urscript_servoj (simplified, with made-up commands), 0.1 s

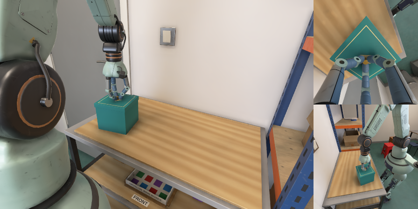R joints -10 14 121 -3 38 -96, 386 66 147, 0 -1 -100, -30 95 -1, 8, tips 0 -12 146, 10 6 146, -11 6 146. Torso joints 285. Base. Camera -174 -293 417, 86 28 -43, 32 -95 3
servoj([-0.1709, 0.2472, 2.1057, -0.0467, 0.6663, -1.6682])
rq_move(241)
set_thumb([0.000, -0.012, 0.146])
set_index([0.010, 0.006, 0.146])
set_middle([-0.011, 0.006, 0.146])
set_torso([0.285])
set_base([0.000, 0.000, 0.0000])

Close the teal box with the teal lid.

servoj([-0.1741, 0.2584, 2.1032, -0.0475, 0.6578, -1.6642])
rq_move(255)
set_thumb([0.000, 0.002, 0.138])
set_index([-0.008, -0.003, 0.134])
set_middle([0.007, -0.006, 0.134])
